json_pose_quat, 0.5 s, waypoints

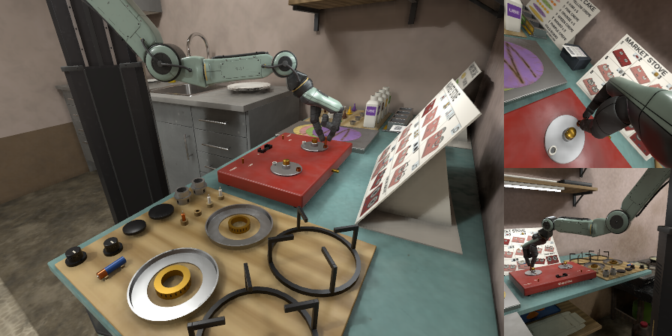R 287 685 95, 2 5 -100, 45 89 6, 0, tips 19 45 148, 22 66 150, 8 54 76, -14 51 68. Base. Camera 1005 258 373, -88 21 -43, 26 97 -4
{"arm": {"position": [0.287, 0.685, 0.095], "rotation": [0.002, 0.231, 0.973, 0.028], "gripper": 0.000, "thumb": [0.019, 0.045, 0.148], "index": [0.022, 0.066, 0.150], "middle": [0.008, 0.054, 0.076], "ring": [-0.014, 0.051, 0.068]}, "base": [0.000, 0.000, 0.000]}

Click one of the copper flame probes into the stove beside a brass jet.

{"arm": {"position": [0.287, 0.685, 0.090], "rotation": [0.002, 0.231, 0.973, 0.027], "thumb": [0.023, 0.057, 0.144], "index": [0.024, 0.055, 0.145], "ring": [-0.014, 0.051, 0.067]}}
